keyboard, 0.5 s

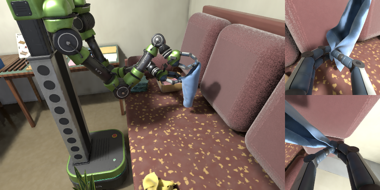R 264 364 847, 92 12 -37, 25 -91 33, 0, tips 0 -2 144, 12 1 146, -12 2 147. L 211 521 948, 95 22 -24, -28 16 -95, 0, tips 0 6 141, 12 -7 144, -12 -6 144. Base. Camera 1454, -3 55 84, 100 5 0

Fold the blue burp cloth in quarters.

R> a17 f13 s15 i19 q5 l4 L> a13 r16 w15 i8 e2 j2
